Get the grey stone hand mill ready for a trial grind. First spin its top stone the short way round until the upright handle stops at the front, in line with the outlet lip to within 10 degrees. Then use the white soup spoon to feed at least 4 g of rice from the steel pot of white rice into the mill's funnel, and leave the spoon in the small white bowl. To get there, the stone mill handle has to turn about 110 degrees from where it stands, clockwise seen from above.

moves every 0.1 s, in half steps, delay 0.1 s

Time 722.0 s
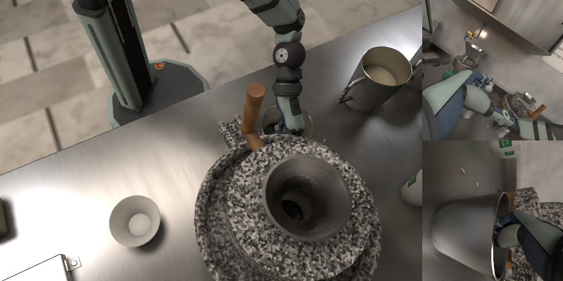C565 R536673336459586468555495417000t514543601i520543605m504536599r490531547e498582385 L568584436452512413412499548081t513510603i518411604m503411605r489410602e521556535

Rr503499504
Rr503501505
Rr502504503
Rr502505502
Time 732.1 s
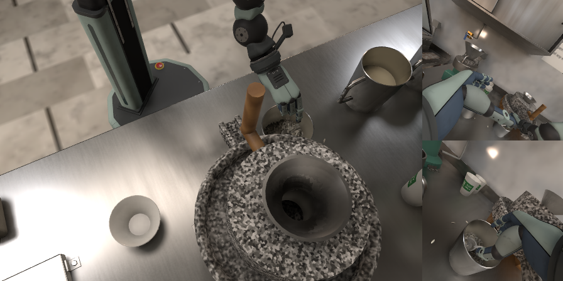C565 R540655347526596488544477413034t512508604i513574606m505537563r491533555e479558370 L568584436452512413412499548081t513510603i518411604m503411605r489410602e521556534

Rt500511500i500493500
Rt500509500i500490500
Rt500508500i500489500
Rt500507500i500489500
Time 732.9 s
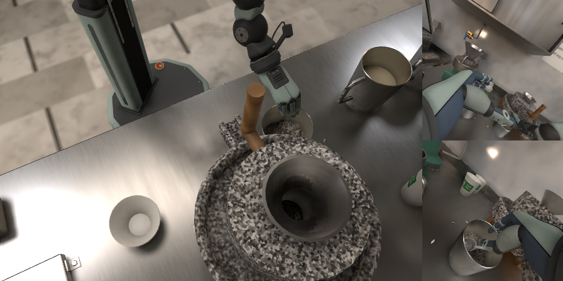C565 R540655347526596488544477413009t513525604i513555606m505537562r491533555e479558370 L568584436452512413412499548081t513510603i518411604m503411605r489410602e521556534

Rt500499500i500498500m500499500
Rt500501499i500497499m500499500
Rt500509497i501491497m500500499r500501499
Rt500499500i500499500m500501500r500501500
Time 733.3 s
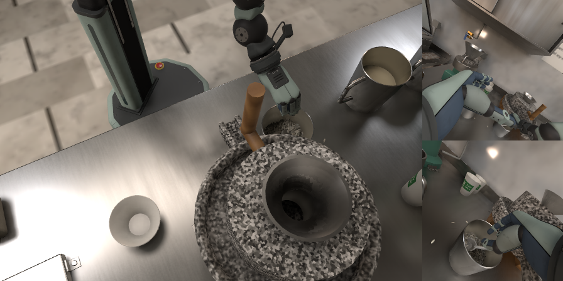C565 R540655347526596488544477413006t513526604i513552605m505536562r491533555e479558370 L568584436452512413412499548081t513510603i518411604m503411605r489410602e521556534

Rt501506499i501495499m500501499r500500499
Rt501509497i501492497m500500498r500500498
Rt500497501i499505501m500500501r500500501
Rr500500501
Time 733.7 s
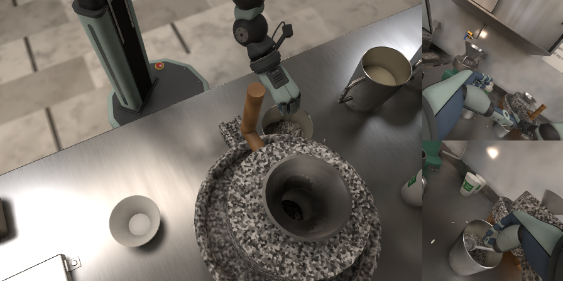C565 R540655347526596488544477413000t513534602i514544603m505537561r491534554e479558370 L568584436452512413412499548081t513510603i518411604m503411605r489410602e521556534

hold
hold
hold
hold
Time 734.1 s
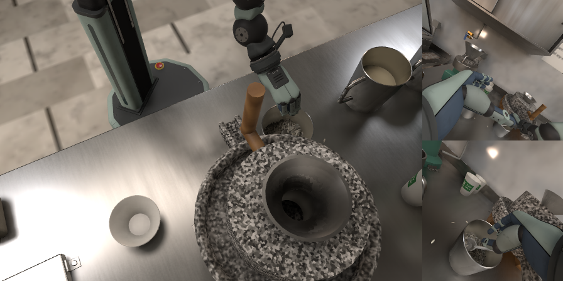C565 R540655347526596488544477413006t513526604i513552605m505537563r491534555e479558370 L568584436452512413412499548081t513510603i518411604m503411605r489410602e521556534

hold
hold
hold
hold
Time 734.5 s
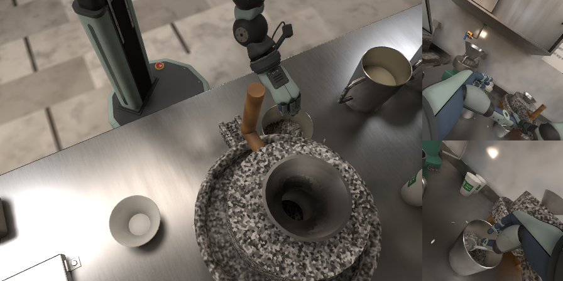C565 R540655347526596488544477413006t513526604i513553605m505537563r491534555e479558370 L568584436452512413412499548081t513510603i518411604m503411605r489410602e521556534

hold
R497502497498500501500
R496508493497500503500
R492518486494498510500
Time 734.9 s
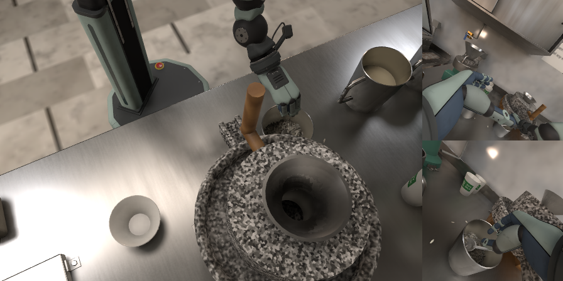C565 R540655347526596487544477413006t513526604i513553605m505537563r491534555e480559370 L568584436452512413412499548081t513510603i518411604m503411605r489410602e521556534

R490526478492496515500
R489530474490494517500
R487532475490494517500
R493534481490496517500
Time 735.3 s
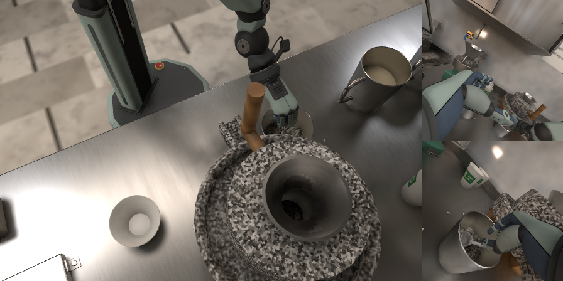C565 R538661342515597481550476416006t513526604i513553605m505537563r491534555e482562370 L568584436452512413412499548081t513510603i518411604m503411605r489410602e521556534

R496534487490496517500e524538506
R499534490492496515500
R497534490493496512500
R498526492494498508500
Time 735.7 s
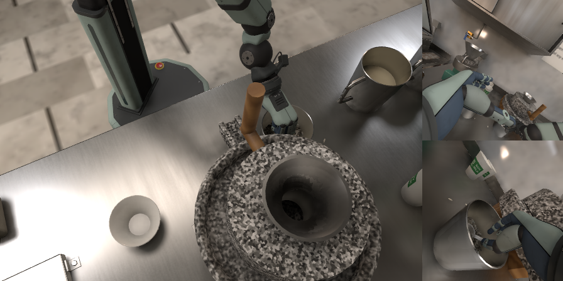C565 R538668339505597476554477419006t513526604i513553605m505537563r491534555e487569371 L568584436452512413412499548081t513510603i518411604m503411605r489410602e521555534

R498518494
R499516496
R497514497
R497510497
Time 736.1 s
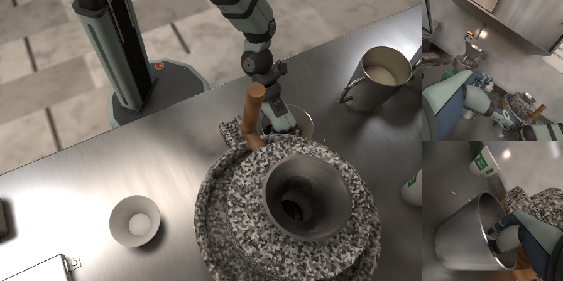C565 R538674337502596473556477420006t513526604i513553605m505537563r491534555e489574372 L568584436452512413412499548081t513510603i518411604m503411605r489410602e521555535

hold
R498502501
R498500501
hold
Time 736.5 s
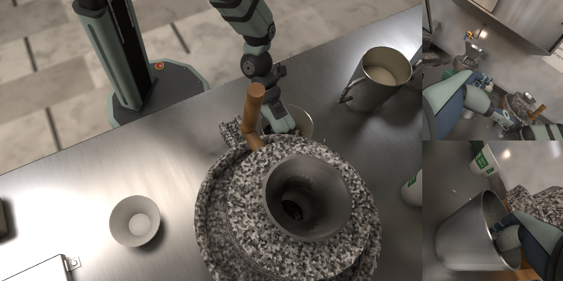C565 R538675337502596473556477420006t513526604i513553605m505537563r491534555e490575372 L568584436452512413412499548081t513510603i518411604m503411605r489410602e521555535

hold
hold
hold
hold
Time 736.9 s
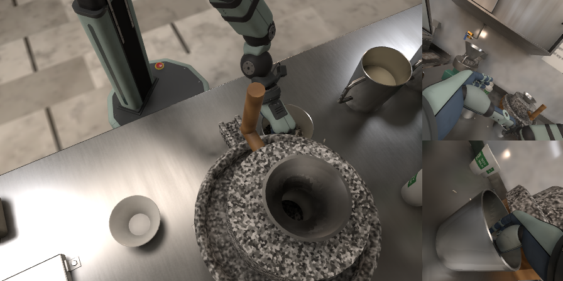C565 R538675337502596473556477420006t513526604i513553605m505537563r491534555e490575372 L568584436452512413412499548081t513510603i518411604m503411605r489410602e521556535

hold
hold
hold
hold
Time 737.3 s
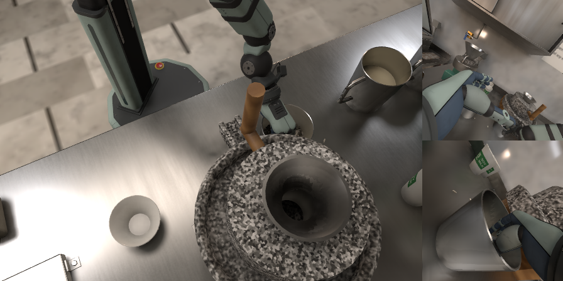C565 R538675337502596473556477420006t513526604i513553605m505537563r491534555e490575372 L568584436452512413412499548081t513510603i518411604m503411605r489410602e521556535

hold
Rt500503500i501496500
Rt500504500
hold
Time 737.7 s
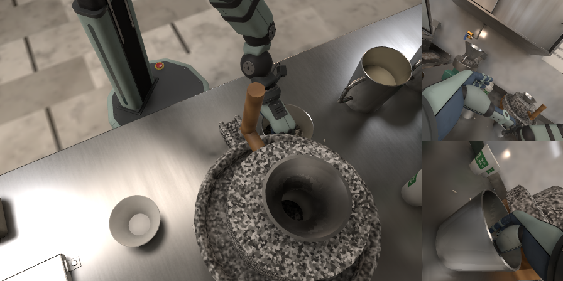C565 R538675337502596473556477420004t513527604i513551605m505537563r491534555e490575372 L568584436452512413412499548081t513510603i518411604m503411605r489410602e521556535

Rt500504500i500496500
Ri500496500
Rt500503500i500496500
Rt500504500i501495500
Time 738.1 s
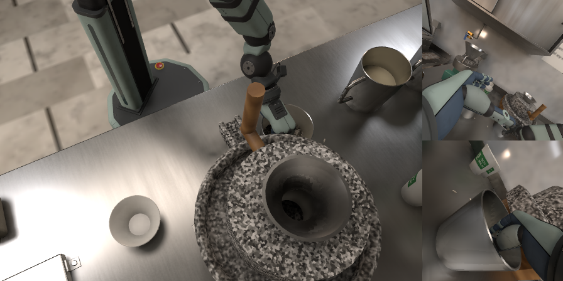C565 R538675337502596473556477420000t513531604i514547605m505537563r491534555e490575372 L568584436452512413412499548081t513510603i518411604m503411605r489410602e521556535

Rt500501500i500498500
Rt500505498i501495497m500500499r500500499
Rt501508497i502490496m500500497r500500497
Rt501510496i502492496
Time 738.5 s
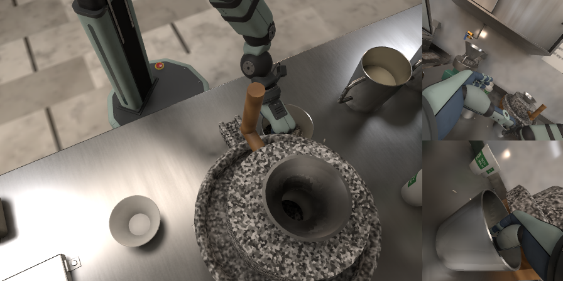C565 R538675337502596473556477420000t513531604i514544606m505537562r491534555e490575372 L568584436452512413412499548081t513510603i518411604m503411605r489410602e521556535

Rt501511497i501492497m500500497
Rm500500497r500500498
Ri501492497r500500498
Ri502491497m500500497r500500498
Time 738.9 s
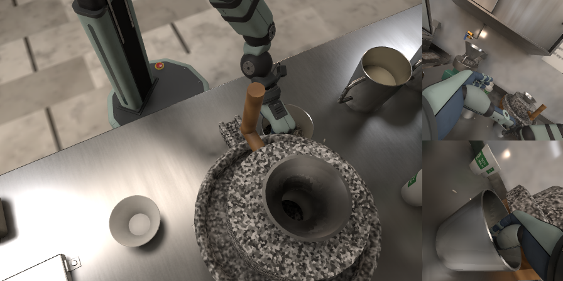C565 R538675337502596473556477420000t513534604i514544605m505537558r491534552e490575372 L568584436452512413412499548081t513510603i518411604m503411605r489410602e521556535

Rr500500498
Ri501490496m500500497r500501498
Ri501489496r500501498
Rt502510496m500500498r500501498
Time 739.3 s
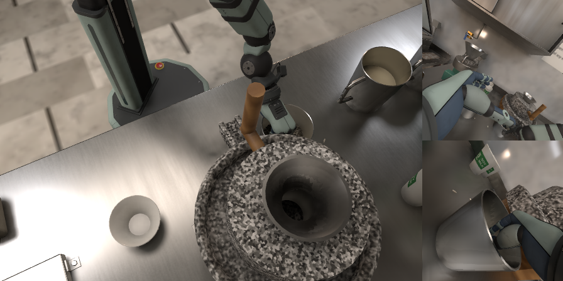C565 R538675337502596473556477420000t513534604i514543605m505537555r491535549e490575372 L568584436452512413412499548081t513510603i518411604m503411605r489410602e521556535

Rt502511496m500501498
Rr500501499
Rr500501499
Ri502488495
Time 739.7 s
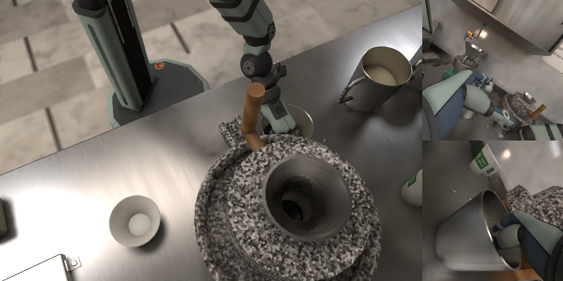C565 R538675337502596473556477420000t513534604i514543605m505538553r491536548e490575372 L568584436452512413412499548081t513510603i518411604m503411605r489410602e521556535

Rr500499501
hold
Rt502512495
Rr500499501
